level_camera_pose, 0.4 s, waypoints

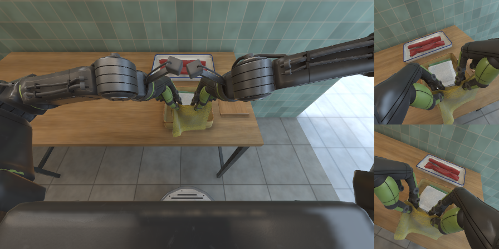R 31 345 298, -36 93 -3, -2 3 100, 2, tips 13 37 124, 25 51 126, 6 58 124, -10 43 56, -22 41 51. L -36 342 298, 39 92 -4, 1 -5 -100, 4, tips 16 -37 124, 26 -52 126, 6 -59 123, -10 -43 56, -22 -42 51. Base. Head 0 57. Camera 545, 0 84 54, 100 0 0
R508586324464593497498503600002t500500500i500500500m500500500r500500500l500500500 L491586324539592496501495400004t500500500i500500500m500500500r500500500l500500500 B500500500 E500500

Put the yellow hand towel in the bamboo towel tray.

R508599320464592485497515599000t505521492i495487495m500494497 L491598320539591485502483401000t501481492i495511495m500503499l501501500
